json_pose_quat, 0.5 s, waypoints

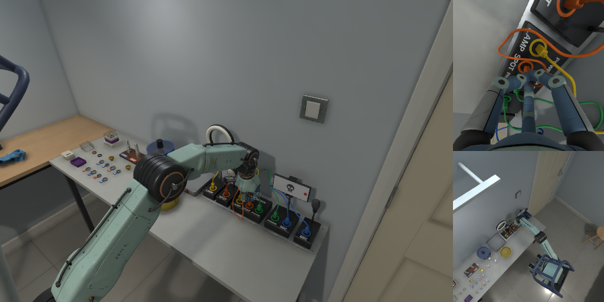R 639 -79 83, 19 0 -98, 98 1 19, 0, tips 0 -3 146, 7 1 146, -9 6 148. Base. Camera -42 -449 818, 68 49 -54, 58 -82 -1
{"arm": {"position": [0.639, -0.079, 0.083], "rotation": [0.067, 0.699, 0.709, 0.069], "gripper": 0.000, "thumb": [0.000, -0.003, 0.146], "index": [0.007, 0.001, 0.146], "middle": [-0.009, 0.006, 0.148]}, "base": [0.000, 0.000, 0.000]}

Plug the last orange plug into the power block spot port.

{"arm": {"position": [0.639, -0.081, 0.061], "rotation": [0.064, 0.699, 0.709, 0.064], "gripper": 0.025, "thumb": [0.000, 0.015, 0.133], "index": [-0.020, -0.012, 0.126], "middle": [0.019, -0.011, 0.125]}}
